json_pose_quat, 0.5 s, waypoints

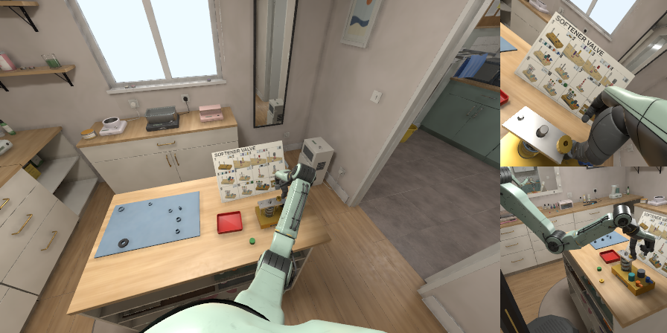R 487 -490 162, 0 0 -100, 95 -31 0, 28, tips 18 23 148, 20 89 150, 8 53 89, -13 49 80. Camera 67 -46 860, 63 -40 -67, -54 -84 -1
{"arm": {"position": [0.487, -0.490, 0.162], "rotation": [0.001, -0.810, -0.586, 0.000], "gripper": 0.028, "thumb": [0.018, 0.023, 0.148], "index": [0.020, 0.089, 0.150], "middle": [0.008, 0.053, 0.089], "ring": [-0.013, 0.049, 0.080]}}

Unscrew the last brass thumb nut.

{"arm": {"position": [0.459, -0.461, 0.163], "rotation": [0.001, -0.818, -0.575, 0.001], "gripper": 0.027, "thumb": [0.020, 0.024, 0.149], "index": [0.020, 0.088, 0.150], "ring": [-0.013, 0.048, 0.079]}}
